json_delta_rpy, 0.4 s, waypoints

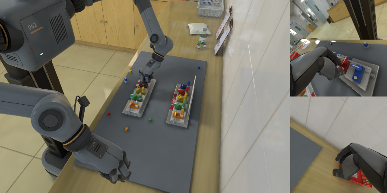R 609 -351 252, 1 1 -100, 100 3 1, 28, tips 17 24 123, 25 68 125, 6 69 124, -13 40 67. L 458 221 73, 2 1 -100, 45 90 1, 9, tips 20 -34 124, 25 -60 125, 6 -58 124, -14 -43 56. Base. Camera 786 -545 755, -29 66 -69, 92 40 0

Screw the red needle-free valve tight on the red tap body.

{"right": {"position": {"x": 1.8, "y": -0.4, "z": -1.5}, "rotation": {"roll": 0.3, "pitch": 0.3, "yaw": 0.6}, "thumb": {"thumb_x": -0.1, "thumb_y": 0.0, "thumb_z": 0.0}, "index": {"index_x": -0.1, "index_y": 0.1, "index_z": 0.0}, "middle": {"middle_x": 0.0, "middle_y": 0.1, "middle_z": 0.0}, "ring": {"ring_x": -0.2, "ring_y": -0.4, "ring_z": -0.2}}, "left": {"position": {"x": 4.1, "y": -3.3, "z": 2.9}, "rotation": {"roll": -0.2, "pitch": 0.1, "yaw": 0.3}, "grip": 0.20, "thumb": {"thumb_x": -2.3, "thumb_y": 7.3, "thumb_z": -0.8}, "index": {"index_x": 1.2, "index_y": -6.9, "index_z": -0.8}, "middle": {"middle_x": 0.0, "middle_y": -7.2, "middle_z": -0.1}, "ring": {"ring_x": 0.0, "ring_y": 1.0, "ring_z": 3.0}}, "base": {"forward": 0.1, "left": 0.0, "turn_left": -0.1}}
